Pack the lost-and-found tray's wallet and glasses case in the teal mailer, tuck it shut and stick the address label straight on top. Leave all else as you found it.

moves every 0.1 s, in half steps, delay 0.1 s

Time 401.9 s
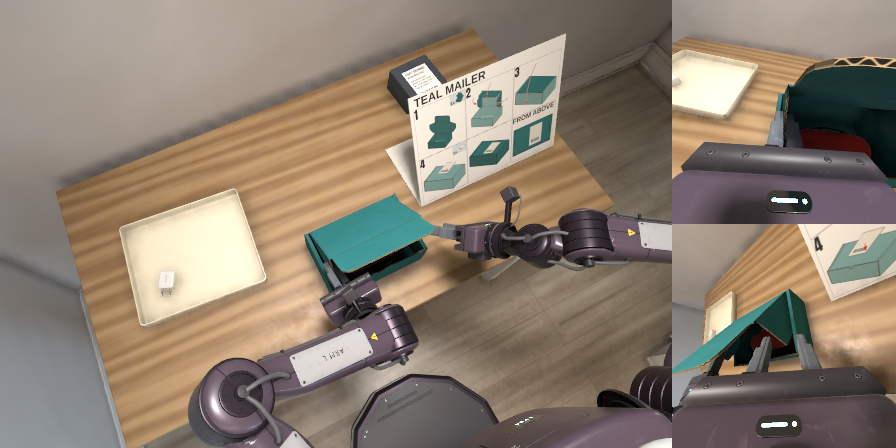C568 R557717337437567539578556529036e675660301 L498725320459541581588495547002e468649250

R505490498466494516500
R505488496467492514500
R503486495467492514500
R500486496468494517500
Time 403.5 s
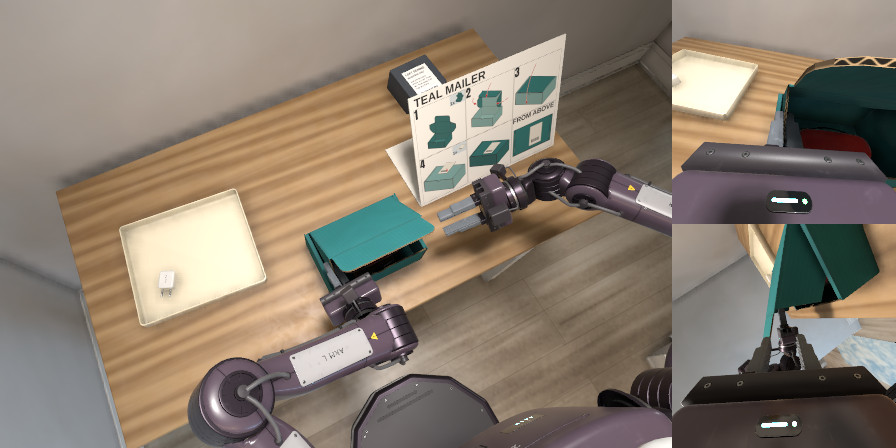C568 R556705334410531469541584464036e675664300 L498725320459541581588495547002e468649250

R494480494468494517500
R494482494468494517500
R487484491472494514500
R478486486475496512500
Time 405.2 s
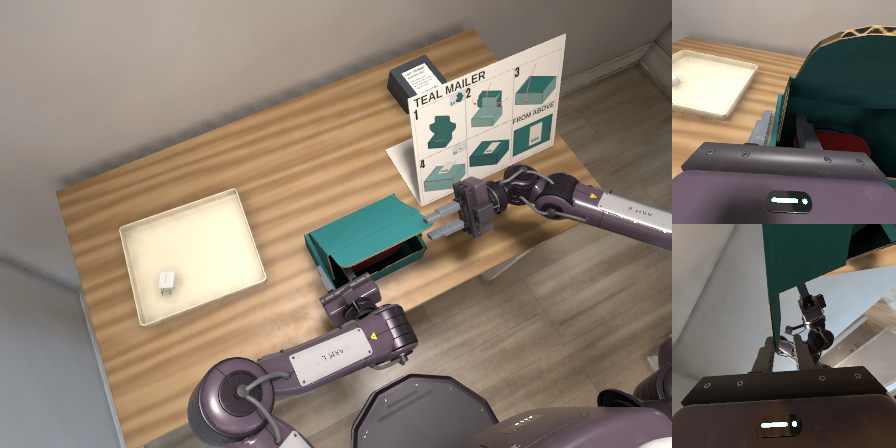C568 R547700329410500456531572437026e669673305 L498725320459541581588495547036e468649250

hold
R499500497500500500495
hold
R499498497500500500495
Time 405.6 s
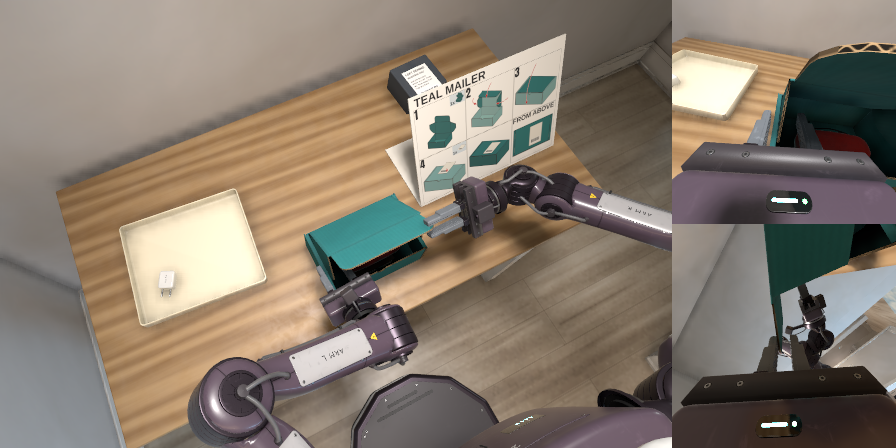C568 R547700329410500456531572437017e669673305 L498725320459541581588495547036e468649250

hold
R498498495500500500497
hold
R499500497500500500497
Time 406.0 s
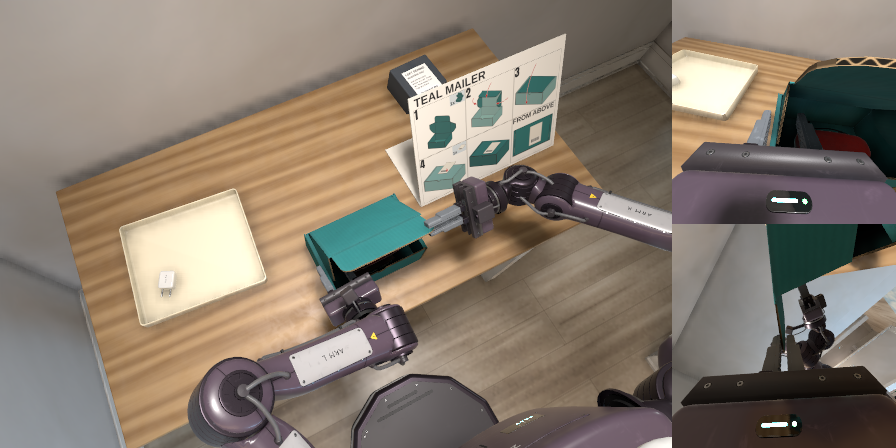C568 R547700329410500456530571437008e669673305 L498725320459541581588495547036e468649250

R499500497
R499500497501500498497
hold
hold
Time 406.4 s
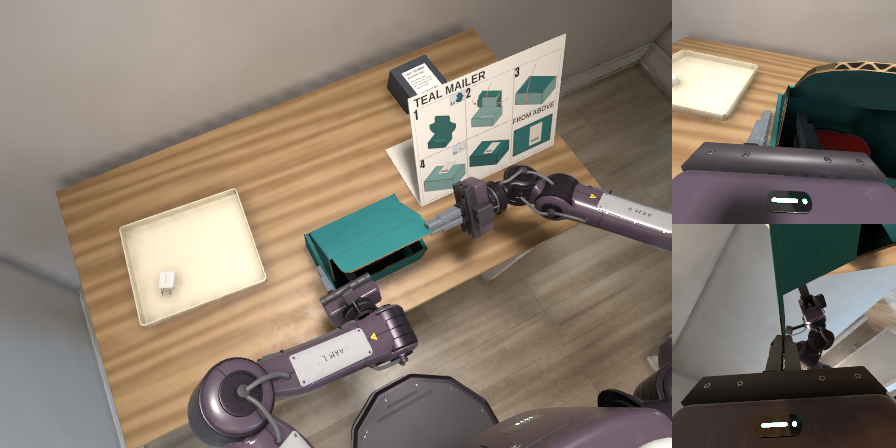C568 R547700329410500456530572437002e669673305 L498725320459541581588495547036e468649250

R499500497502500501504 L508492486500500500540
R500500496504500502500 L522488473498502499540e552462535
R500502496504500500500 L518486467500500500540e606402556
R502502496504500500500 L502480467502498501540e587406532
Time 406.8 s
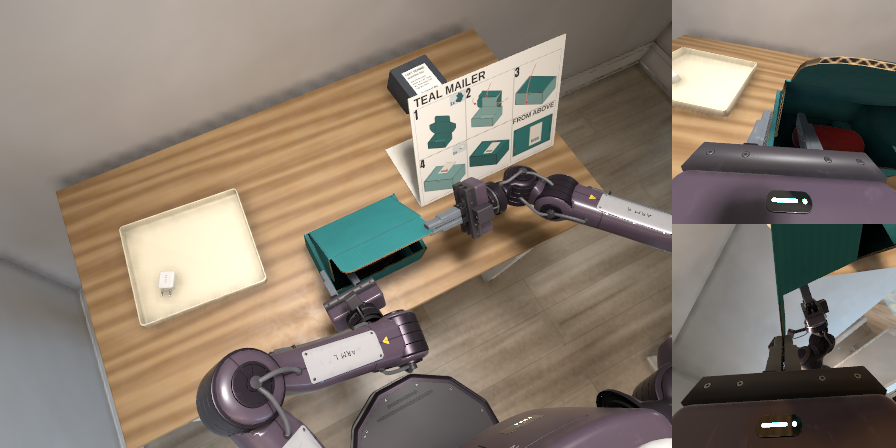C568 R547700329410500457529573438002e669673305 L501724316460542582589494546040e472647253

L478480461496504495540e500426462
L460484453491508491540e429430400
R495500493504500500500 L459488459493510492533e424444388
R498502492510500503500 L470494477495510493500e435464394
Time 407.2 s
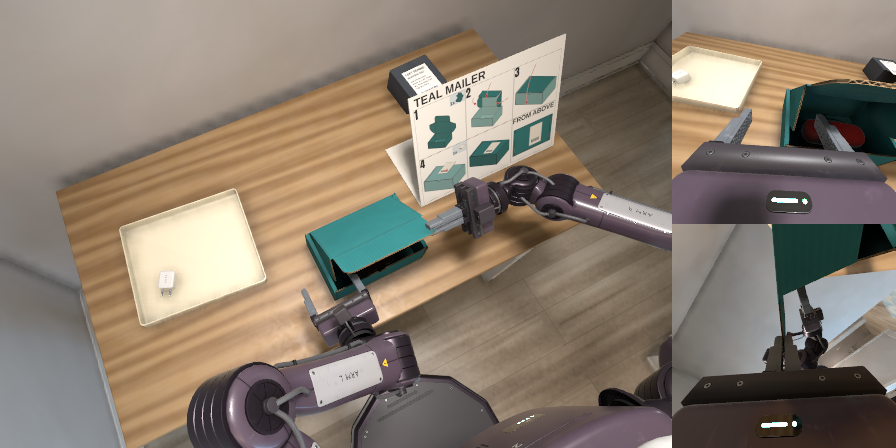C568 R547700329410500456529574440002e669673305 L495721308464546581590493544098e475629247

R503504495511500504500 L477494488495508493500e421504386
R504504497511500504500 L481494489495508493500e404554370
R502504496511500504500 L476494489495510493500e411584363
R501504494511500504500 L472492489497510494500e441574379
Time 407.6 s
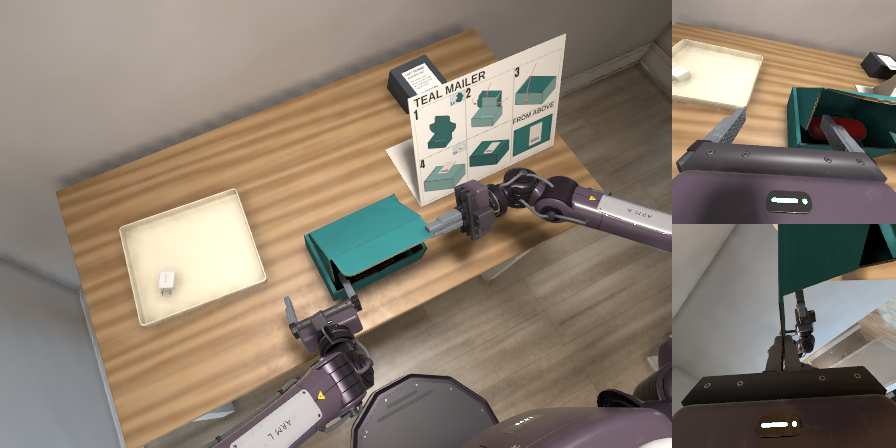C568 R547701328410500456526580446002e669673305 L490720305472550582592489539109e457630222

R501506494517500507500 L469492494494512490500e465560390
R503512490526500512500 L467492507488520484500e479560397
R505514491533500515500 L469492519486526479500e489550421
R504516493534500516500 L476494528485526478500e494534465
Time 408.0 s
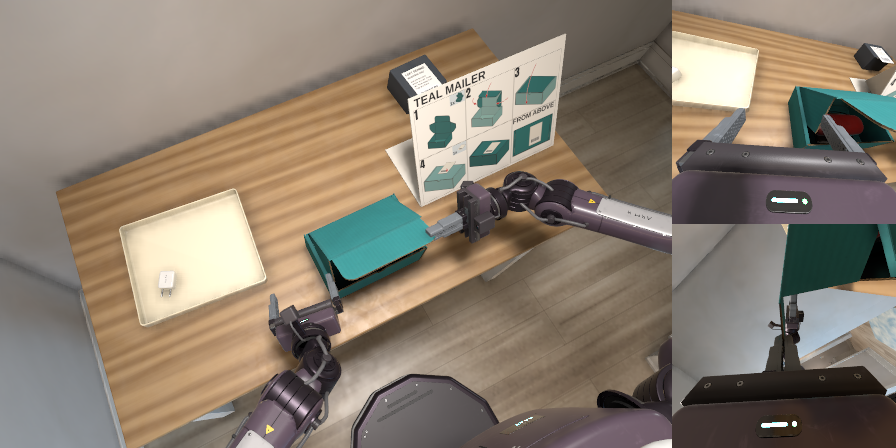C568 R548704326410500456519590461002e670673305 L482718307490559580595481526109e448647192

R503516495536500517500 L484494534483526477500e496518503
R503518495536500517500 L492494539483526477500e497506526
R503516495537500516500 L498494542483526477500e497506544
R502516496535500515500 L498494542482526479500e498502554
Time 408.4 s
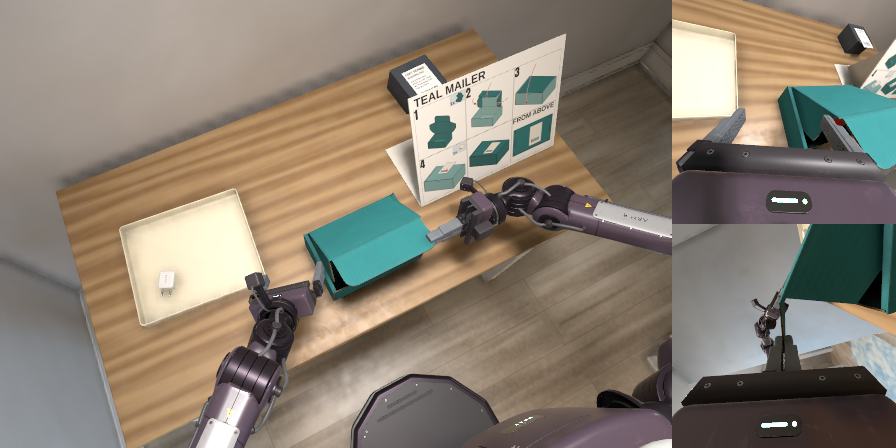C568 R548707326410500456508598482002e669673305 L480717314513567573594469512109e447650193

R499516497534502516500 L499494543485526478500
R501518498536502517500 L504494543485526478500
R501518498536500517500 L509496546485526478500
R500516500534500516500e486494513 L519500549485526478500
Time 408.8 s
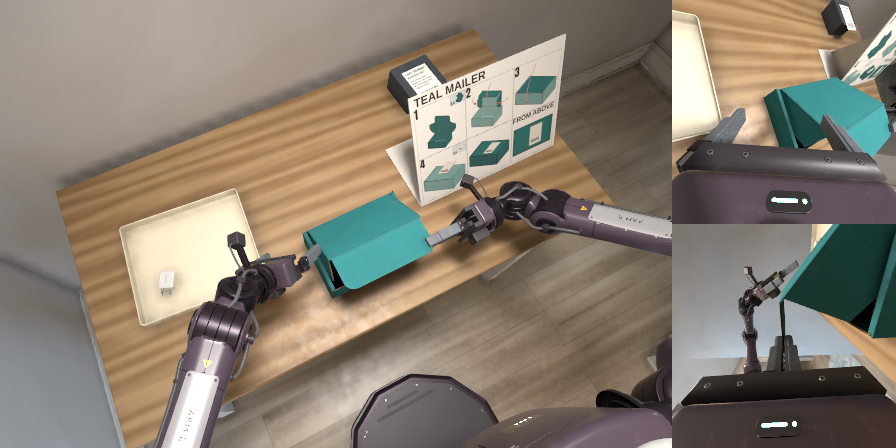C568 R548711326410500456496600508002e668673306 L479716324538571559589454499109e447649206

R499516502534500516500e486496513 L536510556484526480500
R498516504537500516500 L553520561485524481500
R498516504536500517500 L567526561487522482500
R498516504534500516500 L570530559488518484500
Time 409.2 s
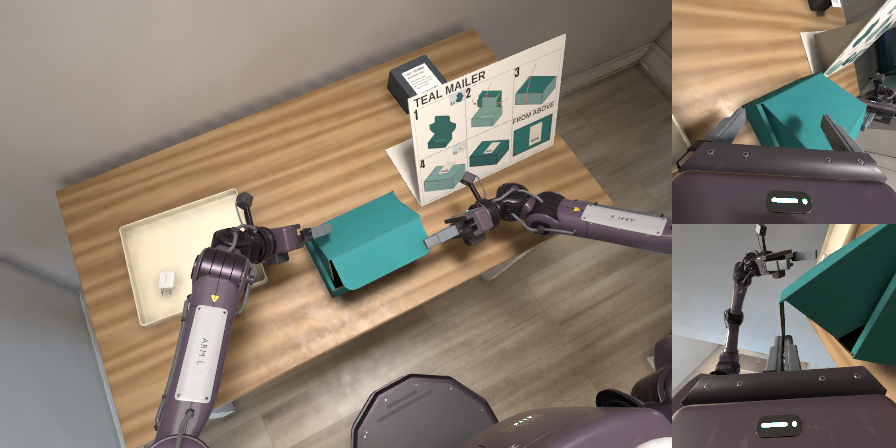C568 R548715327410500456484593533002e666673308 L488720337559570541579440489109e453649228

R497514505534500516500 L565534547492512489500
R496514507535502515500 L555536528497506494500
R496514507535502515500 L544534515
R495512509534500516500 L537530507
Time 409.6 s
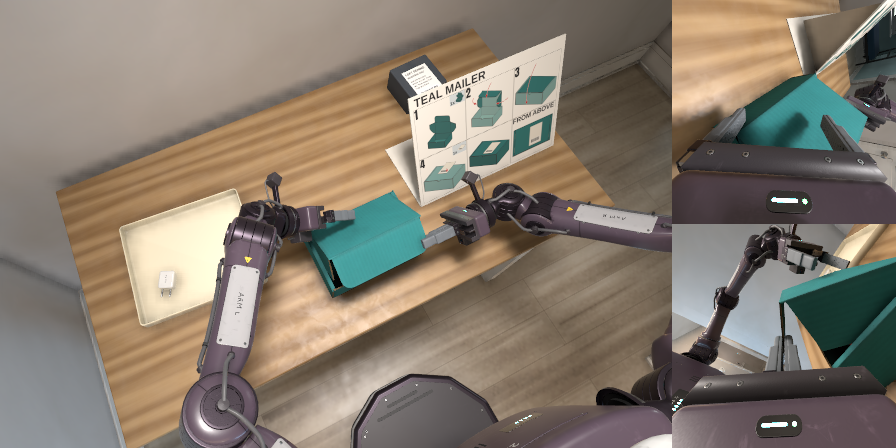C568 R547719328410500456473579555002e663674310 L502728347567567532573433486109e463656245

R493512508534500516500 L530524500
R492510510534500516500 L523516495
R494506506527500513500 L513508493
R495502502513500505500 L507504492
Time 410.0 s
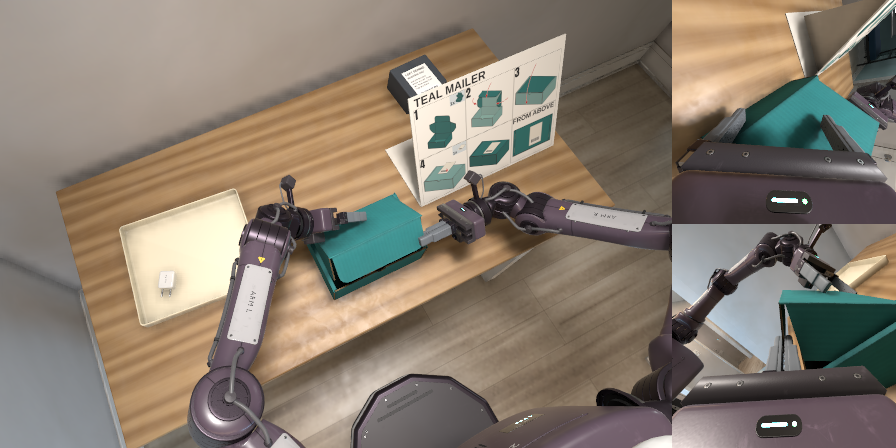C568 R546721331410500456464559572002e660675311 L507732348566567533574434486110e464659248

R497498496497500496500 L504504493
R501492489482500490500
R503488486472500485500
R505486487468500483500 L501502494
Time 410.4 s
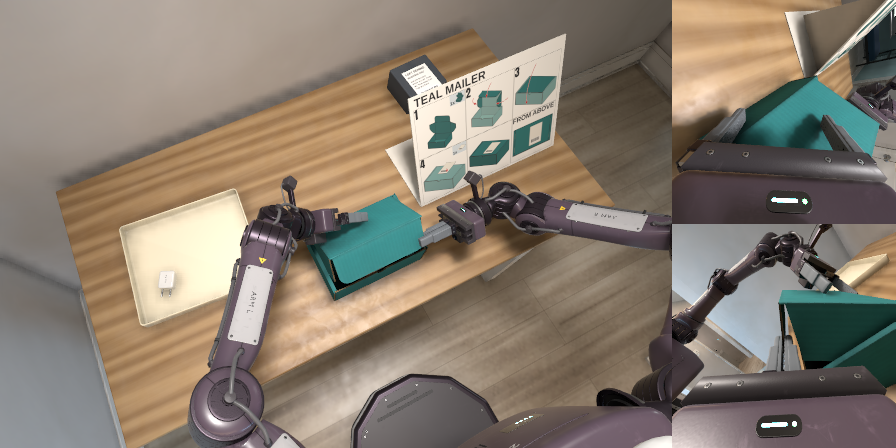C568 R547721330410500456466564569002e660675311 L508732348567567533573434486110e464659248

R504484489467500485500
R504484489469500485500
R501484489469502485500
R501484489467502485500
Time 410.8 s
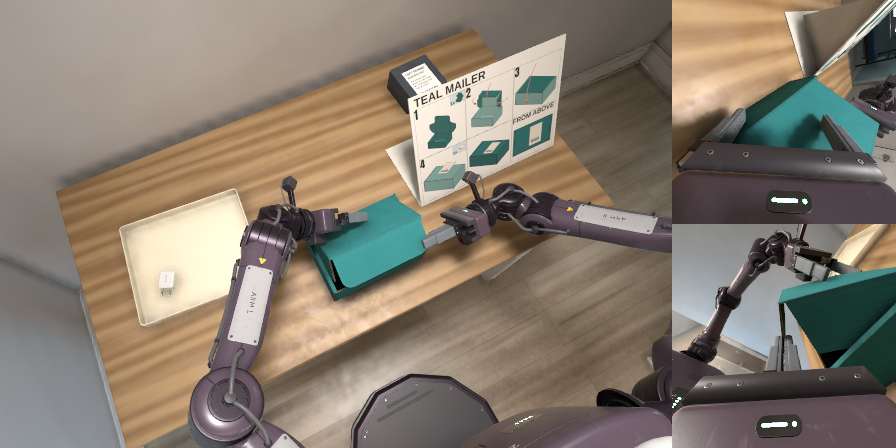C568 R548718328410500456475582551002e663674310 L508732348567567533573433486110e464659248

R502484492467500485500
R502484492469500485500
R501482494470502484500
R501482494468502483500e504492497
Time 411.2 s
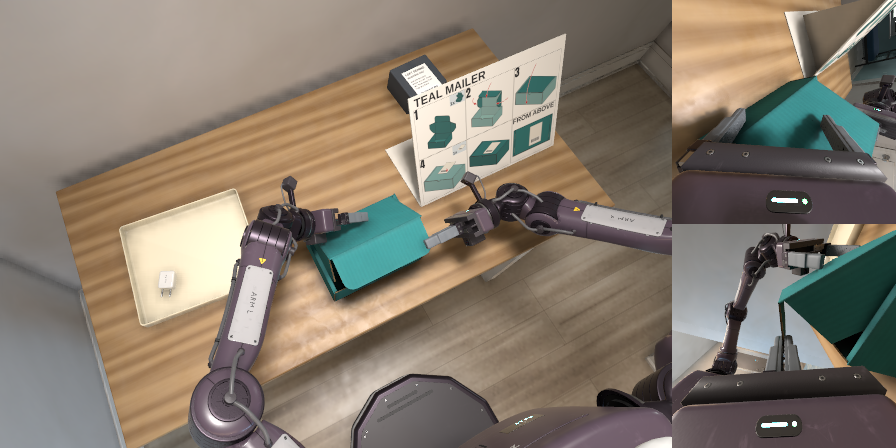C568 R548715326410500456485594531002e666674308 L508732348567567533573433486110e464659248

R500486496474500488500
hold
hold
hold
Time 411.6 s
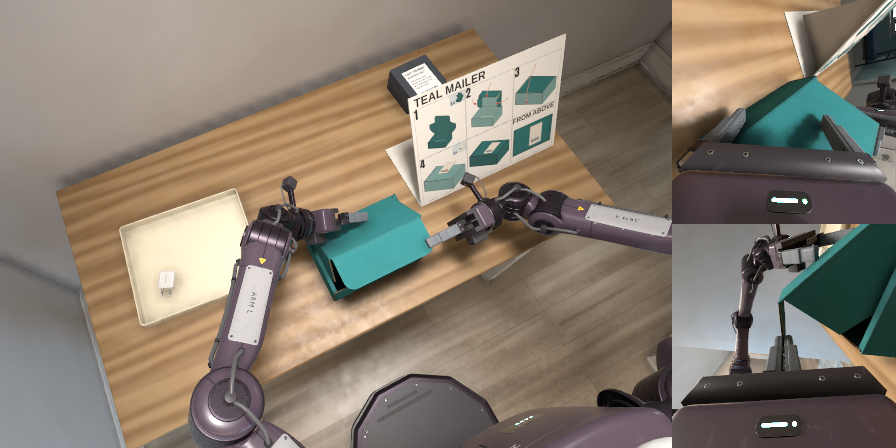C568 R549712326410500456491598517002e667673307 L508732348567566533573433486110e464659248

R499500497499502497522
hold
hold
R498500499500500500500
hold
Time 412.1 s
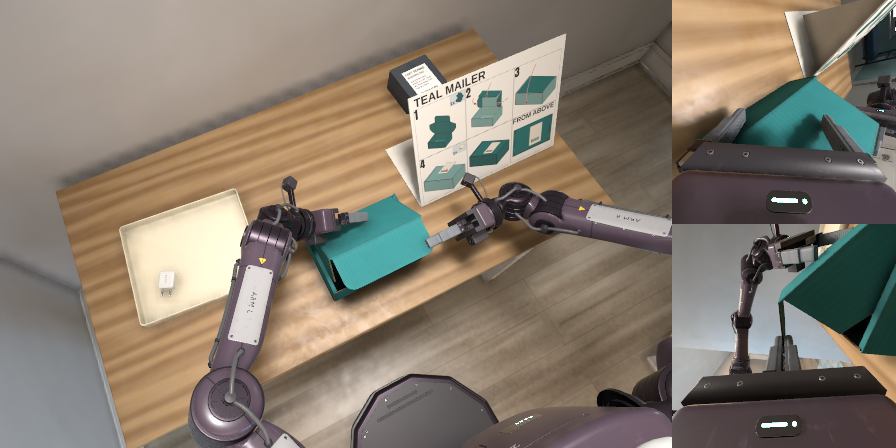C568 R549713326410500456492598517010e667672307 L508732348567567533573433486110e464659248

hold
R500496496
hold
hold
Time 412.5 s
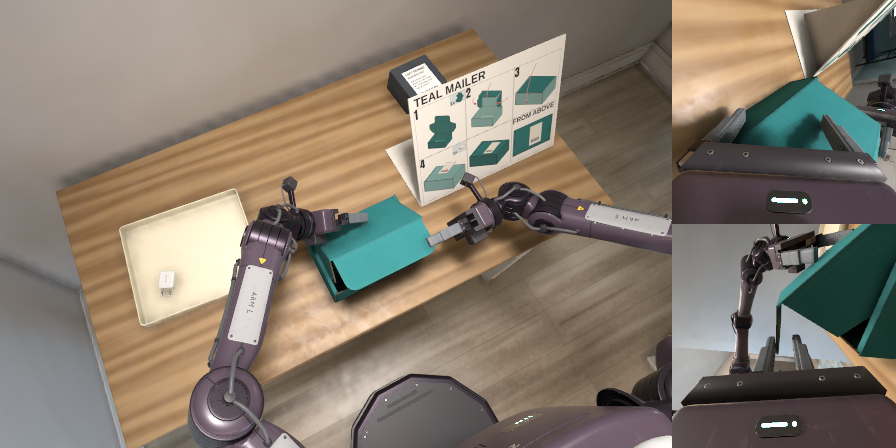C568 R548713326410500456492598517024e667672307 L508733348567567533573433486109e464659248

hold
R522498510
R542496519503500499500
R541490513512502495500
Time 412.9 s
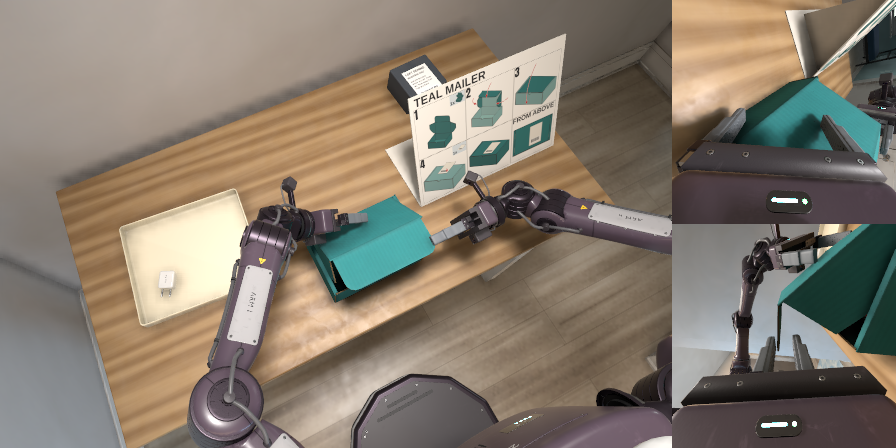C568 R552712328410500456492598517024e668672306 L508733348567567533573433486109e464659248

R528482504521504491500
R510476494527504488500
R495474488533504486500
R490474485534504484500
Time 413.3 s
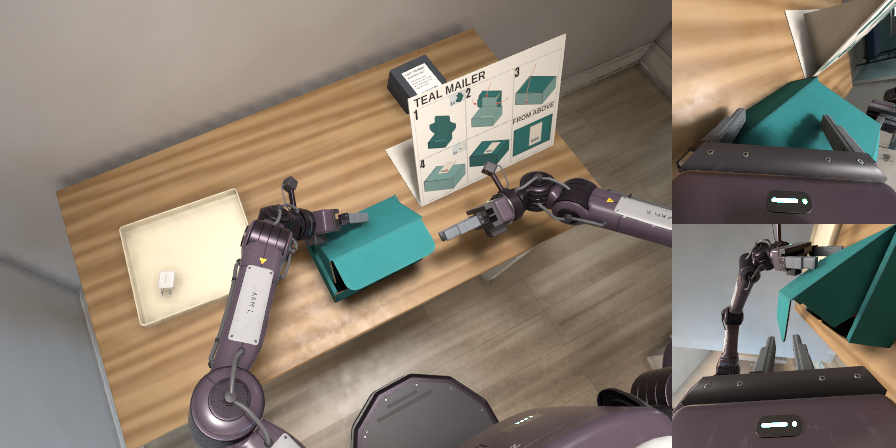C568 R556708328409514460499594533024e674666302 L508732347567567533573433486109e464659248

R493474485534504484500
R493474485533504486500
R492474486533504486500
R489474487534504484500
